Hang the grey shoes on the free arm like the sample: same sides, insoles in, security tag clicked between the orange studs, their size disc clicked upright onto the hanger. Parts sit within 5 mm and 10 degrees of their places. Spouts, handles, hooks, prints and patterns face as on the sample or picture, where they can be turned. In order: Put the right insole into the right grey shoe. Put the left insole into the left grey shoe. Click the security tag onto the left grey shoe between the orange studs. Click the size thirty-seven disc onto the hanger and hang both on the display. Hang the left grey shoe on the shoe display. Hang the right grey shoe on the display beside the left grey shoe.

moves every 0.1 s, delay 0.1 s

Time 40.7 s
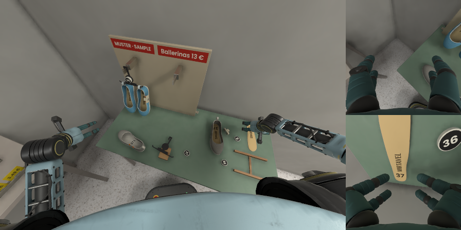C554 R626658339525590537405515528048t519468616i519532616m481532616r481468616e626565257 L393621313470571564590500543112t519566631i519434631m481434631r481566631e424614210

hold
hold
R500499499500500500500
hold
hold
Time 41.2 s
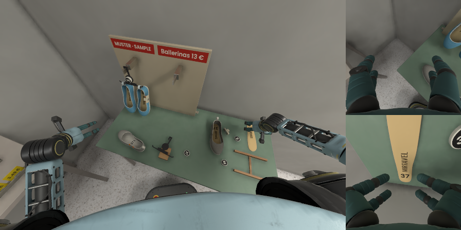C554 R629659339526590536406515529048t519468616i519532616m481532616r481468616e625566257 L393622313470571564590500543112t519566631i519434631m481434631r481566631e424614210

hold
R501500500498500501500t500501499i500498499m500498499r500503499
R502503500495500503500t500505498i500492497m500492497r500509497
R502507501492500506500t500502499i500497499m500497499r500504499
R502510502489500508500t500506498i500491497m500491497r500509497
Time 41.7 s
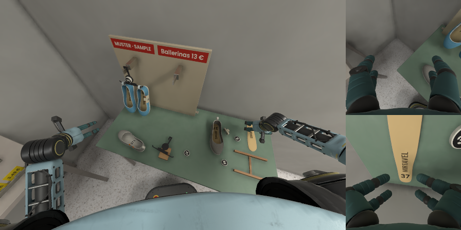C554 R629659340525591534405515529044t519469615i519530615m481530615r481471615e625567258 L393622313470571564590500543112t519566631i519434631m481434631r481566631e424614210

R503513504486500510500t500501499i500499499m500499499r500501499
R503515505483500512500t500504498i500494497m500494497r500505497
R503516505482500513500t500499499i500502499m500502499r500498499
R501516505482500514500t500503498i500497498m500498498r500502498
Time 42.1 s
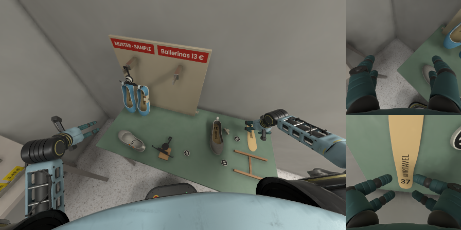C554 R630663340516596521404510527035t519473613i519524613m481524613r481476613e622576261 L393621313470571564590500543112t519566631i519434631m481434631r481566631e424614210

R500517504485500512500t500498500i500505501m500505501r500495501
R499517503488500510500t500498500i500504501m500504501
R499517501m500504501
R498516500496500503500i500502500r500498500
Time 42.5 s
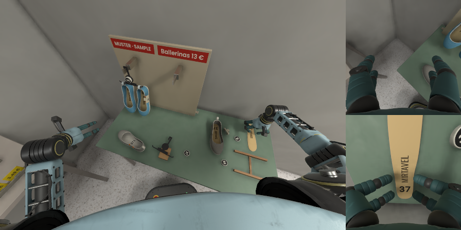C554 R631669341502600504404501527037t519473612i519526612m481526612r481474612e613585271 L393621313470571564590500543112t519566631i519434631m481434631r481566631e424614210

R499512499
hold
R500502499500500499500
hold
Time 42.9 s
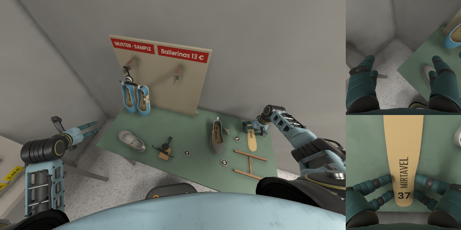C554 R631673342499600500404499526040t519472612i519528612m481528612r481472612e610587275 L393622313470571564590500543112t519566631i519434631m481434631r481566631e424614210

Rm500501500
hold
Rt500503498i500498498m500498498r500502498
hold
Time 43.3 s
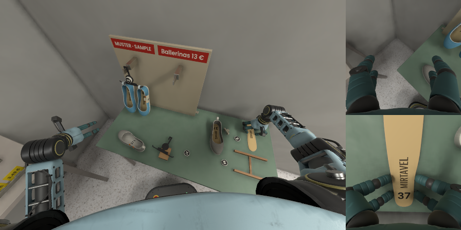C554 R631673342500600500404500526040t519472612i519528612m481528612r481472612e610587275 L393622313470571564590500543112t519566631i519434631m481434631r481566631e424614210

Rt500503498i500497498m500497498r500503498
Rt500499500i500500501m500497498r500503498
Ri500500501m500500499r500504499
Rm500501500r500504499
Rm500501501r500505500
Rr500505500
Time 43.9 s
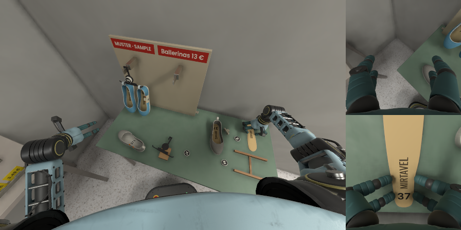C554 R631673342500600500404500526036t519474611i519526611m481525609r481477609e609587275 L393622313470571564590500543112t519566631i519434631m481434631r481566631e424614210

Rr500505500
Rt500502499i500497499m500497499r500502499
Rt500504498i500495497m500494497r500504497
hold
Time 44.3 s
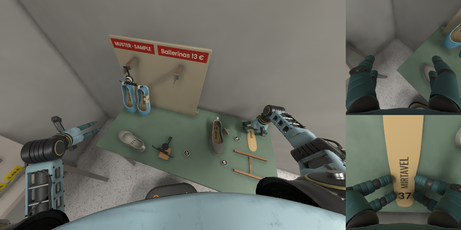C554 R631673342500600500404500526036t519474610i519526611m481525610r481479609e609587275 L393622313470571564590500543112t519566631i519434631m481434631r481566631e424614210

Rt500503498i500494497m500495497r500506497
Rm500494497r500507497
R500499499t500503499i500494498m500493497r500508496
R500492499
R498483499500501500500t500504498i500493497m500492496r500509495
R489473496500505499500i500492496
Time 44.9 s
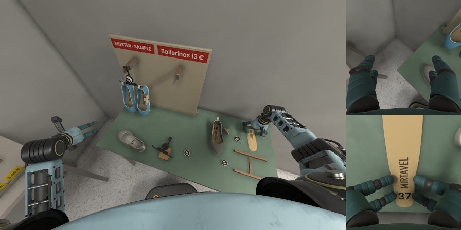C554 R631673341500600500404500526032t519476609i519524610m481524609r481479609e610587275 L393621313470571564590500543112t519566631i519434631m481434631r481566631e424614210

R478468491499510498500
R464470486498516497500
R454475483498520496500
R448479481497523495500
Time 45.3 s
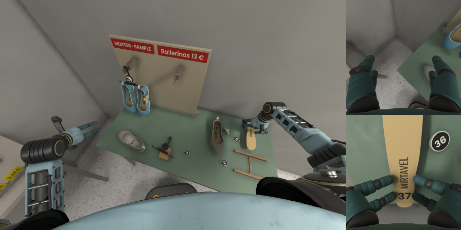C554 R624664339502600499407503537032t519476609i519524610m481524609r481479609e615583269 L393621313470571564590500543112t519566631i519434631m481434631r481566631e424614210

R446481480497524495500
R445482480498525495500
R444483480498525495500
R444484480499525495500
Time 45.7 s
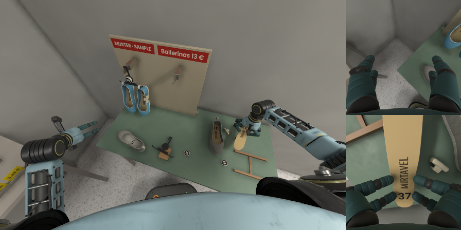C554 R608658333508600496420509559032t519476609i519524610m481524609r481479609e619580265 L393622313469571564590500543112t519566631i519434631m481434631r481566631e424614210

R444485481499525494500
R444485481500525494500
R443486481500525494500
R443486482501525493500
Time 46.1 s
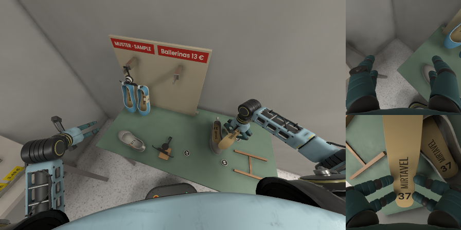C554 R591653327513599492439514578032t519476609i519524610m481524609r481479609e617583265 L393622313470571564590500543112t519566631i519434631m481434631r481566631e424614210

R443487482501525493500
R443487482501525493500
R443486482502525493500e474523516
R442486482502524493500e475516522
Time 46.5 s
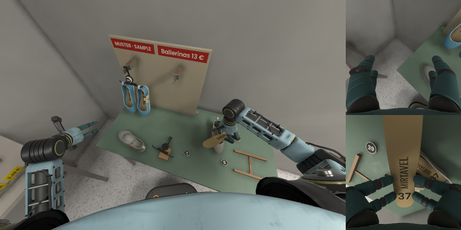C554 R573649322518598489463517592032t519476609i519524610m481524609r481479609e612590267 L393622313470571564590500543112t519566631i519434631m481434631r481566631e424614210

R442486482502524492500e476509529
R443486482503524492500e475504533
R443485481503524492500e472501536
R443485481503524492500e468500536
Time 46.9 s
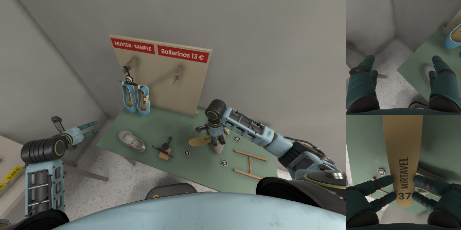C554 R555645316523596487490516598032t519476609i519524610m481524609r481479609e604594275 L393622313470571564590500543112t519566631i519434631m481434631r481566631e424614210

R443485481503524492500e465495540
R443485481503524492500e463490542
R443484481504524492500e460484544
R443484481504524491500e455482542
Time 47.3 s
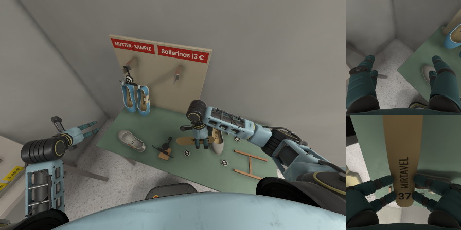C554 R537641310528595484516512598032t519476609i519524610m481524609r481479609e593593287 L393622313470571564590500543112t519566631i519434631m481434631r481566631e424614210

R443484482504524491500e451482538
R447486483504522492500e451484531
R453487485504520493500e455486524
R464490488503515495500e464489516
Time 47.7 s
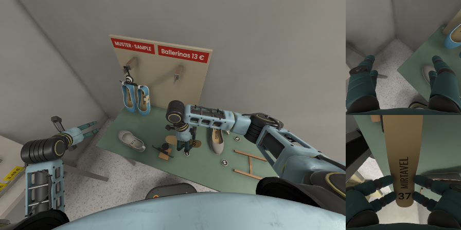C554 R520636305533592481540504591032t519476609i519524610m481524609r481479609e579588299 L393622313470571564590500543112t519566631i519434631m481434631r481566631e425614210

R474492491502511497500e474492510
R485495494501507498500
hold
hold
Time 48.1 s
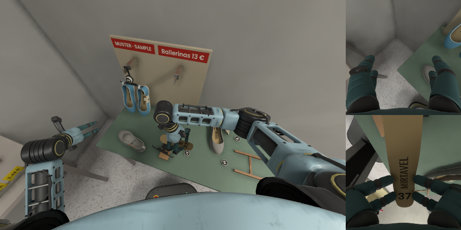C554 R512634302535591479551500586032t519476609i519524610m481524609r481479609e569585303 L393622313470571564590500543112t519566631i519434631m481434631r481566631e425614210

R500500499500500501500
hold
R501500499
B500501500
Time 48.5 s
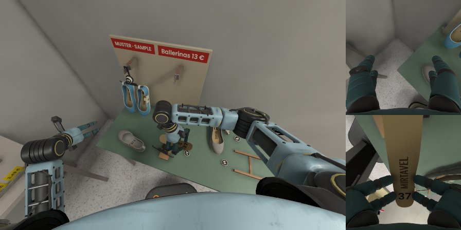C554 R512634302535591479552500586032t519476609i519524610m481524609r481479609e568585303 L393622313470571564590500543112t519566631i519434631m481434631r481566631e425614210

B500507500
B501519499
B502533499
R496499499 B503545499
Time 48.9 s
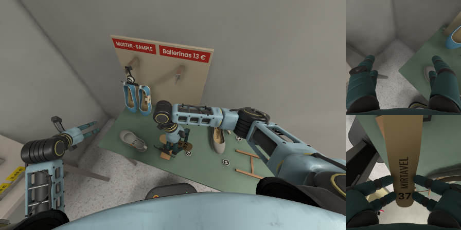C554 R511634302534592479551501586032t519476609i519524610m481524609r481479609e568585303 L392621313469571564590500543112t519566631i519434631m481434631r481566631e424614210

B504554499
B505560498
B504561498
B504558498
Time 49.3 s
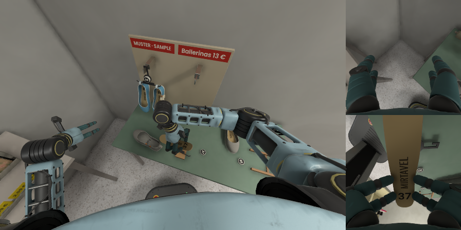C554 R512634302535591479551500586032t519476609i519524610m481524609r481479609e572585304 L393622313470571564590500543112t519566631i519434631m481434631r481566631e428614210

B503551498
B503542499
B502529499
B501516500
